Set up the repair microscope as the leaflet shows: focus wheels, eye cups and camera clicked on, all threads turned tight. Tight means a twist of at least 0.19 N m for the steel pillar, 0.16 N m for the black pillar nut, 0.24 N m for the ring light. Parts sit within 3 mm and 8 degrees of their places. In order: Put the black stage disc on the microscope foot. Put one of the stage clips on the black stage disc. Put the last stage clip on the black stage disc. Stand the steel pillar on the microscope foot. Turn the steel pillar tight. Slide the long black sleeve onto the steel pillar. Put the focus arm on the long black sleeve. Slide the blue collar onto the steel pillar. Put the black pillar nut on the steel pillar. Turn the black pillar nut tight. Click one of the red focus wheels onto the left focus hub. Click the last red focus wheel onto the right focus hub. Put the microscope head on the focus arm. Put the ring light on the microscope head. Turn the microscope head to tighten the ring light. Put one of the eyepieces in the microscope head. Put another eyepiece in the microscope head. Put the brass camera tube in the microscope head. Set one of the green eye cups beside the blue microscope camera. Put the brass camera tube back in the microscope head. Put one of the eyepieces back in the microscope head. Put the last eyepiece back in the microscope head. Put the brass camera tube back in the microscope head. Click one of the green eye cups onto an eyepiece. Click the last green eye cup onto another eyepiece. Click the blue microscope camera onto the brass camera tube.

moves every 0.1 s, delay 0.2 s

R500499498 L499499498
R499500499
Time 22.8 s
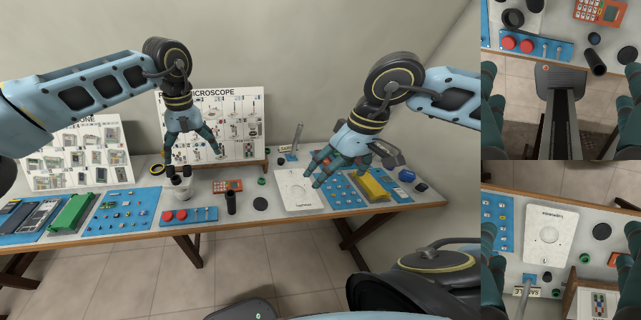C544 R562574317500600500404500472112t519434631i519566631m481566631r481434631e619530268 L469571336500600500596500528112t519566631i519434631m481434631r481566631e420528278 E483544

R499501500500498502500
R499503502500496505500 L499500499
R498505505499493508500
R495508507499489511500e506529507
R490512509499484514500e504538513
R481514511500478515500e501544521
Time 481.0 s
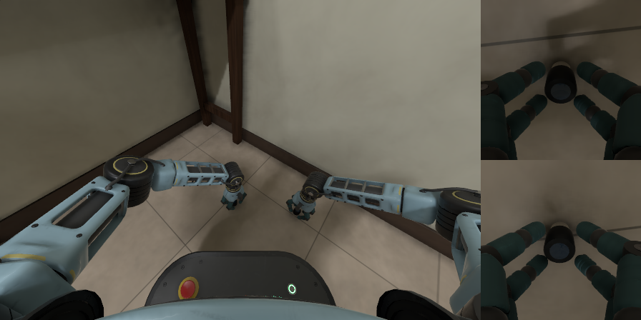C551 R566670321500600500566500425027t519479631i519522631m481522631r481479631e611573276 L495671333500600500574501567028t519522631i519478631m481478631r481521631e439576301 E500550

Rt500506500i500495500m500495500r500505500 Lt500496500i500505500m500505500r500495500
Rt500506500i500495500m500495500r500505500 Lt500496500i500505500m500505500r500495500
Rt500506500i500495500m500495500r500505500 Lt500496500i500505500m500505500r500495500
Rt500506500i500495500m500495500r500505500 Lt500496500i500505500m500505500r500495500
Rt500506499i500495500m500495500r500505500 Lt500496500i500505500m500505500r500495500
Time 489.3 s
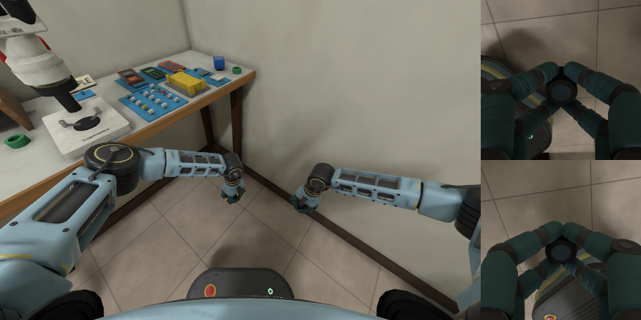C551 R565658321500600500566500425000t520495630i519509630m481509630r481491630e615567274 L495658332500600500574500567004t519510630i519490631m481494630r481507631e434568303 E500550

R500474500e499476501 L500475500e500475500
R500476500e499477501 L500476500e500477500
R500477500e499478501 L499477500e500478500
R500477499e499478501 L499477499e500478500
R499477499e499478501 L499477499e500478500
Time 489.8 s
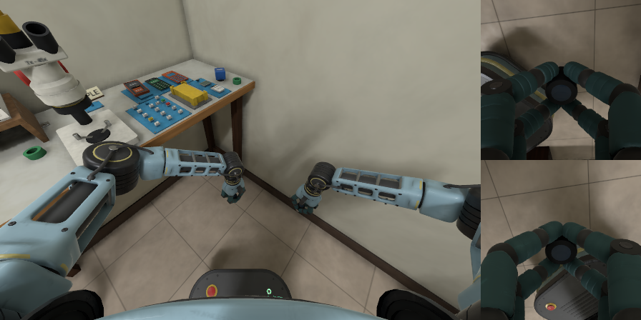C551 R566657321500600500566500425000t520495630i519509630m481509630r481491630e615567274 L495657332500600500574500567004t519510630i519490631m481494630r481507631e434567303 E500550

R499476499e499478501 L500477499e500478500
R499478500e499479501 L500478499e500479500
R500479500e499480501 L500479499e501480500
R500478499e499480501 L499478500e500480500
R500478499e499480500 L499479500e500480500
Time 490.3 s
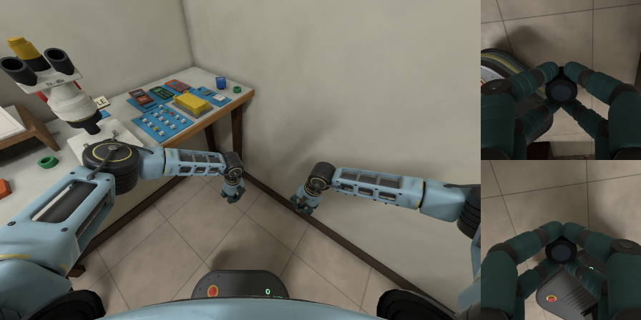C551 R565657320500600500566500425000t520495630i519509630m481509630r481491630e615566274 L495657332500600500574500567004t519510630i519490631m481494630r481507631e434567303 E500550

R499477499e499479500 L499478499e500479500
R499477499e499478501 L500477499e500478500
R499478499e499479501 L500477499e500479500
R500479499e499480501 L499479499e500480500
R500480500e499481501 L499480499e500481499
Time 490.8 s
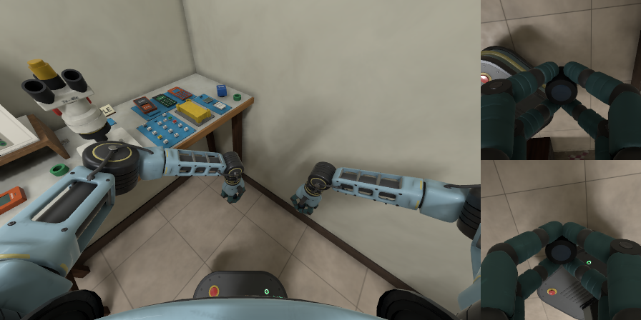C551 R565657320500600500566500425000t520495630i519509630m481509630r481491630e615567273 L495657332500600500574500567004t519510630i519490631m481494630r481507631e434567303 E500550

R500478500e499480501 L499479499e501480499
R499476499e499478501 L500476500e501477500
R499477499e499478501 L500477500e501478500
R499477499e499478501 L499478499e500478500
R500478499e499479501 L499478499e500479500
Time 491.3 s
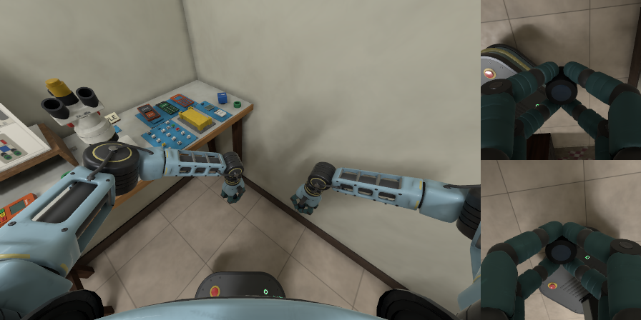C551 R566657320500600500566500425000t520495630i519509630m481509630r481491630e615567273 L495657332500600500574501567004t519510630i519490631m481494630r481507631e434567303 E500550

R500478499e499479501 L499478499e500479500
R499478499e499480501 L499478499e500480500
R499478500e498480501 L499479499e500480500
R499477500e499479501 L500477499e500478500
R500478499e499479501 L500478499e501479500
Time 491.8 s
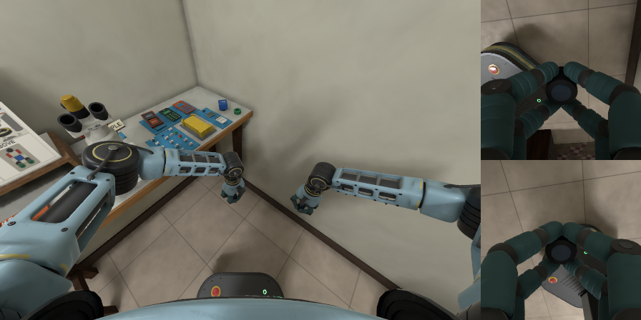C551 R566657320500600500566500425000t520495630i519509630m481509630r481491630e615567273 L495657332500600500574500567004t519510630i519490631m481494630r481507631e434567303 E500550

R499478499e499479501 L500479499e501480500
R499478499e499480501 L499479499e500480499
R499477499e499479501 L499478500e500479500
R500479499e499480501 L499478500e500480500
R500480499e499481501 L499479499e500480500
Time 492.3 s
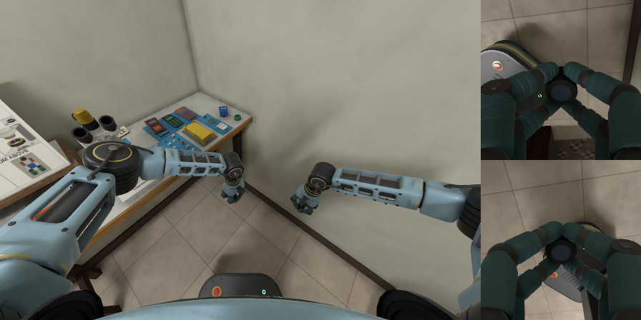C551 R565657320500600500566500425000t520495630i519509630m481509630r481491630e615567273 L495657332500600500574500567004t519510630i519490631m481494630r481507631e434567303 E500550

R500481499e498481501 L499481499e501481499
R499483499e497480502 L499483499e503481499
R499487499e497485503 L500487499e504485499
R499492499
L499497499
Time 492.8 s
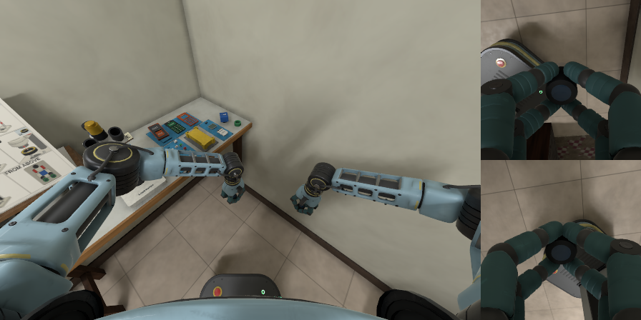C551 R566658320500600500566500425000t520495630i519509630m481509630r481491630e615567273 L495658332500600500574500567004t519510630i519490631m481494630r481507631e434568302 E500550

Li501514494m501508496r501490495
hold
L499498499
Lt500493497i500513494m500511494r500488494
hold
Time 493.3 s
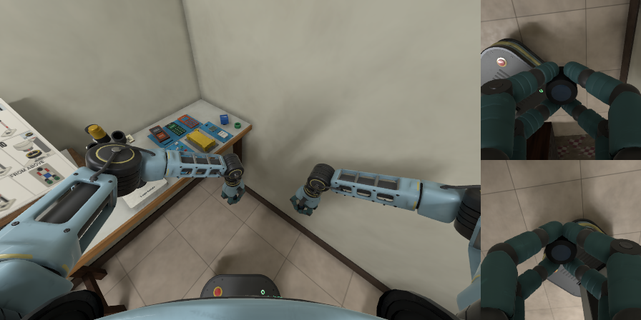C551 R566659320500600500566500425000t520495630i519509630m481509630r481491630e614568273 L495659332500600500574501567004t519510630i519490631m481493630r481507631e435568302 E500550

R499493499 L500493499501499500500
R499485499 L500484498502498500500
R499470499 L501469497503496500500
R499454499 L502452496506494500500
R499440499 L504438495508492499500
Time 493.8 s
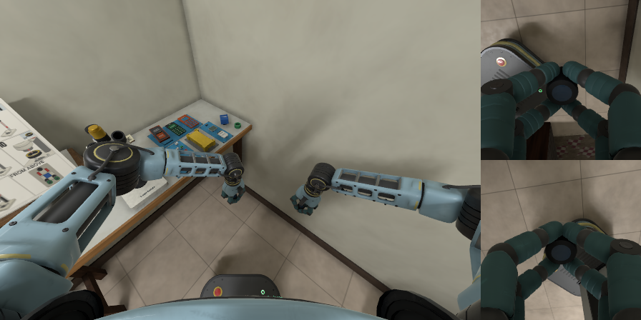C551 R565657320500600500566500425000t520495630i519509630m481509630r481491630e615567273 L495657332500600501573500568002t520509630i519491630m481494630r481507630e434567302 E500550

R499433499 L504431494510489499500
R499431499 L504428493511487499500
R499432499 L504427494512486499500
R499441499e503480498 L505426494513485499500
R499454499 L505426493513485498500
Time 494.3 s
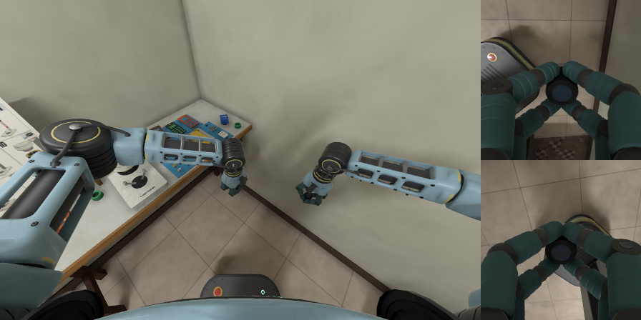C551 R565632320500600501566501425000t520495630i519509630m481509630r481491630e619559269 L497632331500599513563490577002t520509630i519491630m481494630r481507630e427552303 E500550

R499470499 L505426493514485497500
L505427493514485496500
R499494499 L504427494513486496500e501463491
L504426494513487496500e503462489
L504427494512488496500e504464488
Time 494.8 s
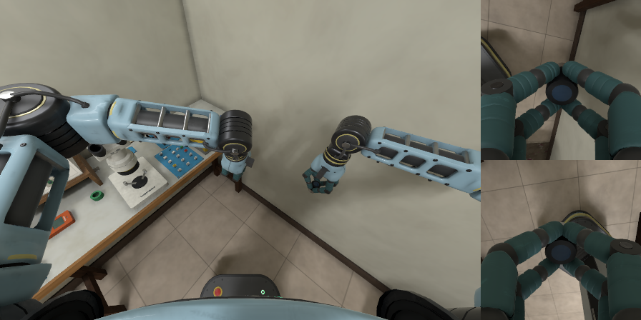C550 R565614320500600501566500425000t520495630i519509630m481509630r481491630e621553268 L500599329499594534544470585002t520509630i519491630m481494630r481507630e425536301 E500550

L504429494510489496500e505468488
L504439494508492496500e505473489
L503452495505495497500
L502469497503497498500
L500484498
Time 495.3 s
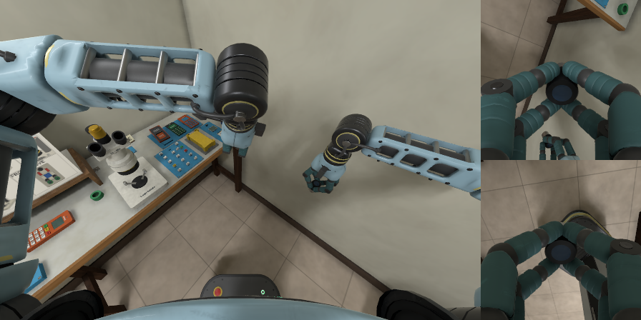C550 R565614320500600500566500425000t520495630i519509630m481509630r481491630e621553268 L501568327498587549526453584002t520509630i519491630m481494630r481507630e426520296 E500550

L499494499501499500500
hold
hold
hold
hold
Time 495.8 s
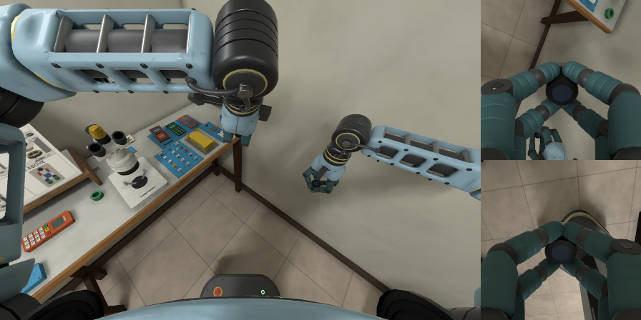C550 R565614320500600500566500425000t520495630i519509630m481509630r481491630e621553268 L502560326497586551523451584002t520509630i519491630m481494630r481507630e427517295 E500550

hold
L498499498
R499498498
hold
hold
R499499499
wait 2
B501500506
B504499515
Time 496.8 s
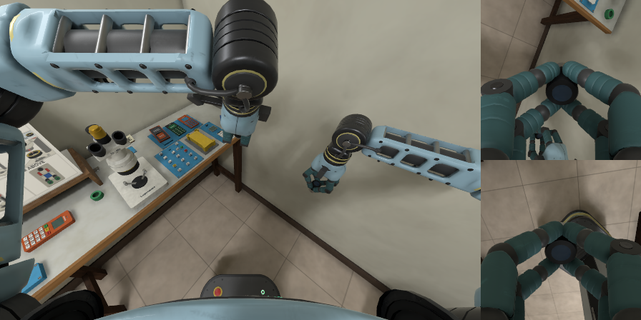C550 R565614320500600500566500425000t520495630i519509630m481509630r481491630e621553268 L502560326497586551523451584002t520509630i519491630m481494630r481507630e427517295 E500550

B507498526
B510498536
B513498546
B516498555
B517498562
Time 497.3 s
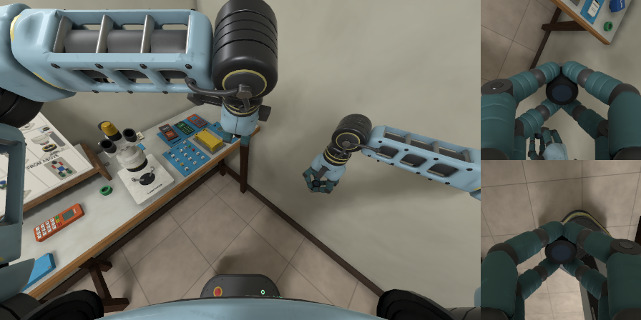C550 R565614321500600500566500425000t520495630i519509630m481509630r481491630e620553268 L502560326497586551523451584002t520509630i519491630m481494630r481507630e427517295 E500550

B519497568
B520497573
B521497576
B521497578
B522497579
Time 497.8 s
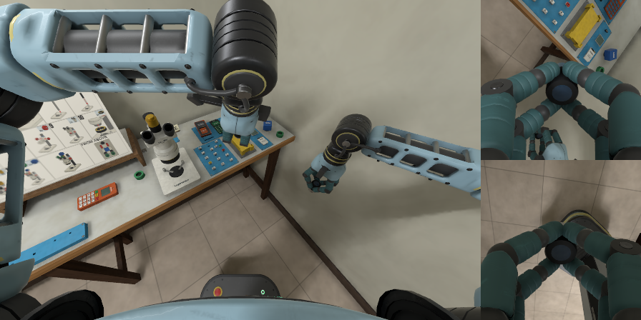C550 R565614320500600500566500425000t520495630i519509630m481509630r481491630e620553268 L502560326497586551523451584002t520509630i519491630m481494630r481507630e427517295 E500550

B522497578
B521497575
B519498571
B518498565
B516498558
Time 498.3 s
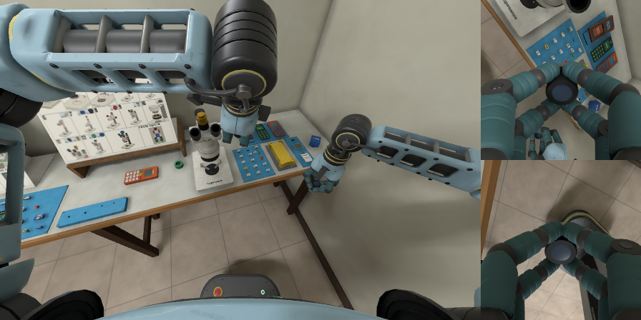C551 R565614320500600500566500425000t520495630i519509630m481509630r481491630e620553267 L502560326497586551523451584002t520509630i519491630m481494630r481507630e427517294 E500550

B513498550
B511498541
L499499498 B509498531
B506499521
B502499510
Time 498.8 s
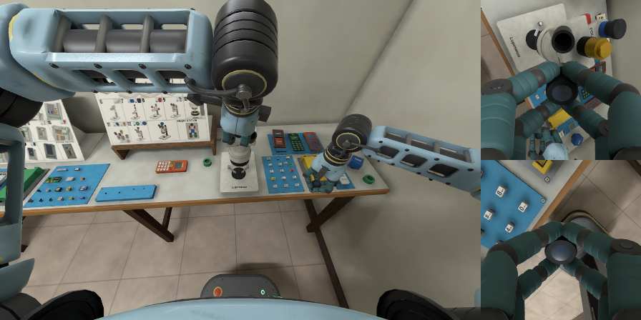C551 R565614320500600500566500425000t520495630i519509630m481509630r481491630e621553267 L502560326497586551523451584002t520509630i519491630m481494630r481507630e427517294 E500550

hold
hold
hold
hold
hold
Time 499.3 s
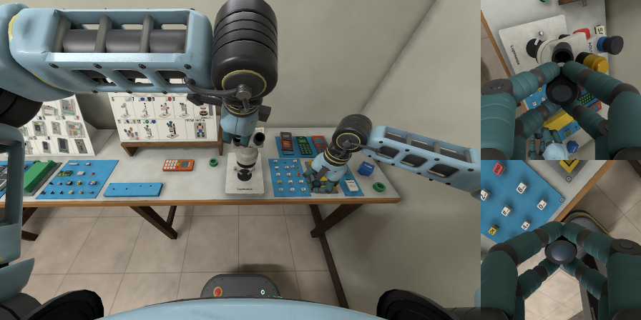C550 R565614320500600500566500425000t520495630i519509630m481509630r481491630e621553268 L502560326497586551523451584002t520509630i519491630m481494630r481507630e427517295 E500550

hold
hold
L498504501
L497510505
L497514508
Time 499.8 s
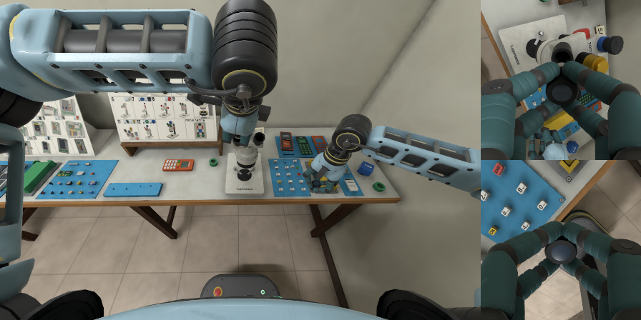C551 R565614320500600500566500425000t520495630i519509630m481509630r481491630e621553268 L502560326497586551523451584002t520509630i519491630m481494630r481507630e427517294 E500550

L498514508
L498509505
hold
hold
hold
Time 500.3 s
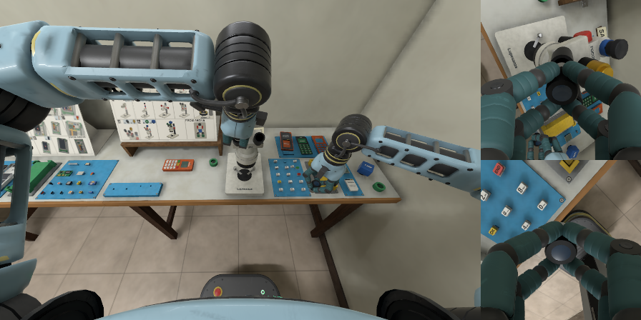C551 R565614320500600500566500425000t520495630i519509630m481509630r481491630e621553268 L501565329497586551523451584002t520509630i519491630m481494630r481507630e426520296 E500550

L499499499
hold
L499501500
L499503501
L499506503
L499507504501500500500
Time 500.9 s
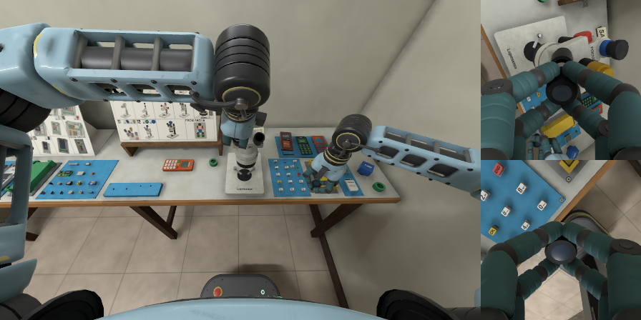C550 R565614320500600500566500425000t520495630i519509630m481509630r481491630e621553268 L501566330497586551523451584002t520509630i519491630m481494630r481507630e426520296 E500550

L499506503
L498505502
hold
hold
hold
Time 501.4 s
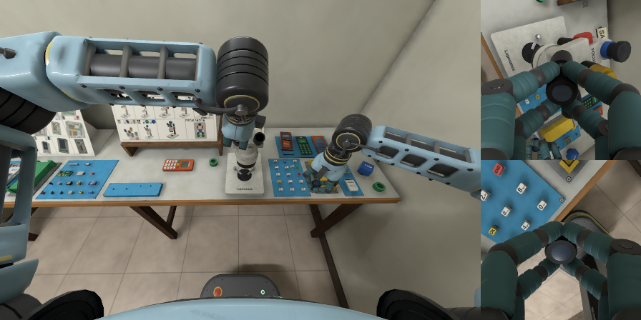C550 R565614320500600500566500425000t520495630i519509630m481509630r481491630e621553268 L501569331497586552523450583002t520509630i519491630m481494630r481507630e426521297 E500550

L499501500
L499503501
L499506502
L499507503
L499506503
L499504502
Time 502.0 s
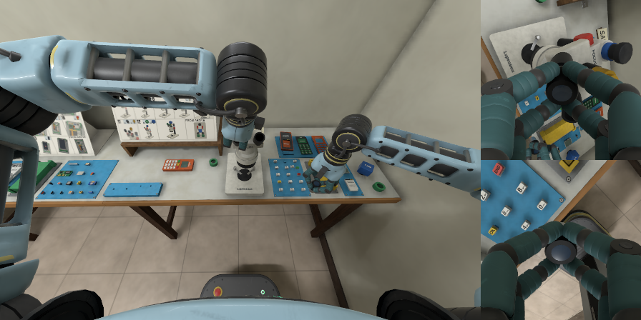C550 R565614320500600500566500425000t520495630i519509630m481509630r481491630e621553268 L501570332497585552523450583002t520509630i519491630m481494630r481507630e426522297 E500550

hold
hold
hold
R492491500501501500500 Li500512495m500510496r500489495
R484482501503502500500 L499499498t499499499i500506497m500504498r500495497
